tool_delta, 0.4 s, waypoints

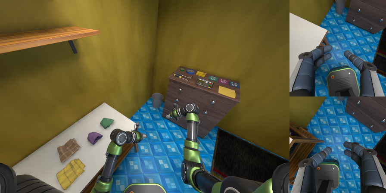R 232 693 484, -3 92 38, 100 0 9, 30, tips 0 -24 145, 12 23 147, -12 23 147. L -38 695 343, 15 81 56, 97 0 -25, 30, tips 0 24 146, 12 -23 147, -12 -23 146. Base. Head 0 43. Camera 879, 0 68 73, 100 0 0

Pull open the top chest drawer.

R503502504500500500501t500500500i500500500m500500500 L503500504500500500501i500500500m500499500 B569489435 E499500
